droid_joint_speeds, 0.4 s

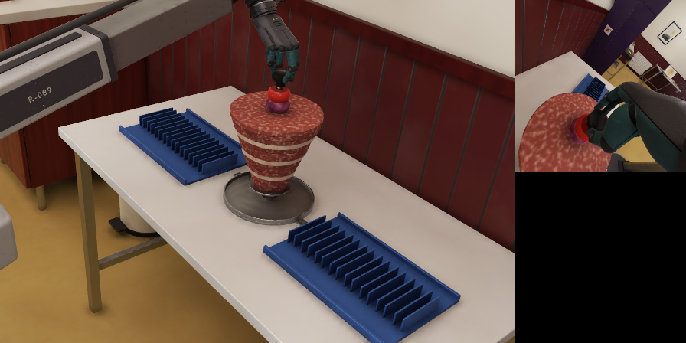R joints 12 102 306 -38 -104 90, 781 -271 351, 1 -1 -100, -35 -94 1, 34, tips 16 23 121, 25 71 123, 5 73 123, -8 29 64, -17 31 56. Torso joints 632. Base. Camera -418 -869 886, 76 40 -52, 51 -86 7

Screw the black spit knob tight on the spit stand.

[0.00, 0.00, 0.000, 0.00, 0.00, 0.00, 0.80, 0.000, 0.000, 0.000, 0.000, 0.000, 0.000, 0.000, 0.000, 0.000, 0.000, 0.000, 0.000, 0.000, 0.000, 0.000, 0.000, 0.000, 0.000, 0.000]
